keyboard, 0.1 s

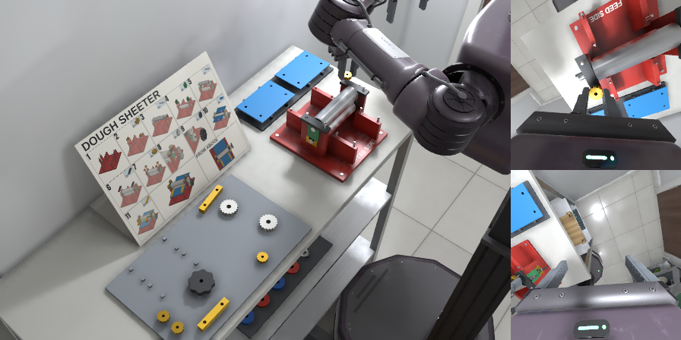R 431 989 1393, 1 100 0, 86 0 51, 110. L 249 1052 1202, 0 100 0, -94 0 -35, 25. Base. Camera 1206, 0 77 63, 100 0 0

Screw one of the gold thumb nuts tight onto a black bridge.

L> f3 x25
